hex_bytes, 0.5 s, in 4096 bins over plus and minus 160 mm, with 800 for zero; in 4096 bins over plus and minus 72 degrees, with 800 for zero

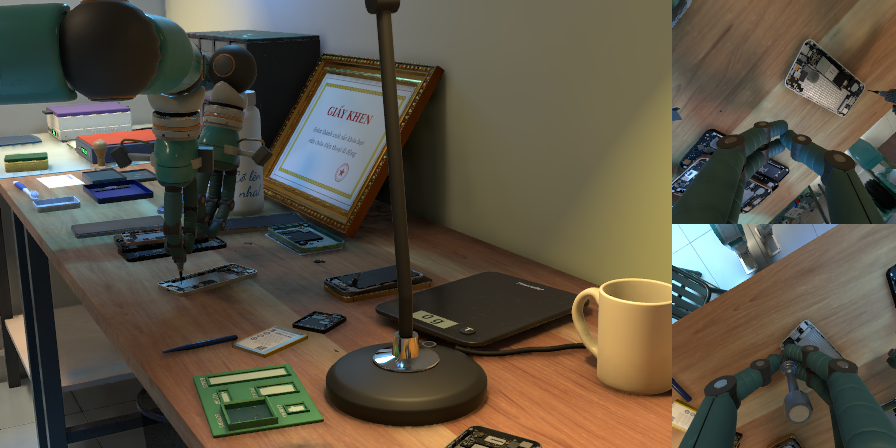R -214 320 1167, -7 100 7, -1 -7 100, 3, tips 0 -10 145, 12 8 146, -12 12 145. L -202 335 1324, -20 95 -24, -33 -29 -90, 0, tips 0 4 145, 12 -4 146, -12 -5 146. Base. Camera 391, -1 25 97, 100 2 0

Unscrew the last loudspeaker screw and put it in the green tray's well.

80E8037FE7E27DA9C1FFF8007C582980082381280082D819800800800800800800FFF800800800800800800800800800800800800
